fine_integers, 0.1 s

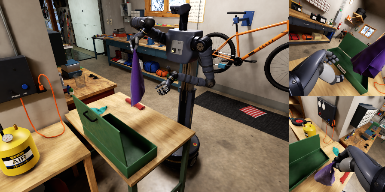R 581 -28 636, 28 20 -94, 45 -89 -5, 0, tips 16 42 125, 23 52 126, 4 49 125, -13 47 122, -28 49 109. L 435 72 312, 80 -43 -42, -49 -87 -4, 51, tips 15 -14 125, 21 -80 125, 4 -81 125, -13 -82 121, -28 -84 109. Base. Camera 1371 953 926, -59 -66 -46, -74 68 -2
58090,-2833,63579,-28945,-6769,-4901,0,1612,4249,12491,2264,5181,12616,386,4949,12521,-1280,4733,12187,-2774,4874,10928,43490,7154,31211,23682,-6525,15352,5139,1500,-1410,12460,2118,-7996,12532,361,-8103,12547,-1288,-8202,12144,-2766,-8361,10949,0,0,0

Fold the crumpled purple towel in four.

58023,-2125,64665,-29028,-6522,-4920,0,1903,7491,10810,1901,3217,11727,486,4137,12103,-1279,4808,12186,-2774,4937,10925,43492,6895,32382,23696,-5503,16264,5032,1500,-1310,12460,2118,-8096,12532,359,-7977,12545,-1289,-8123,12144,-2768,-8289,10949,1,0,-1
